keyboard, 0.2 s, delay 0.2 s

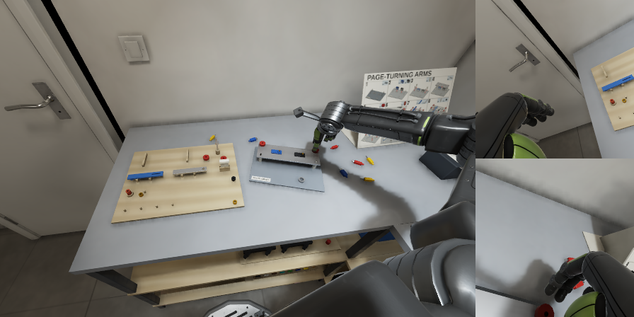R 304 495 556, 0 100 -1, 45 0 90, 27, tips 15 26 124, 24 68 126, 6 68 126, -10 40 66, -22 40 58. L -390 196 141, 0 100 0, 39 0 -92, 96, tips 15 12 123, 21 -106 124, 4 -106 125, -13 -107 122, -28 -104 102. Base. Head -23 46. Camera 571, 0 72 70, 100 0 0

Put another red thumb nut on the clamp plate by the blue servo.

R> a4 r15 little 1 -1 1
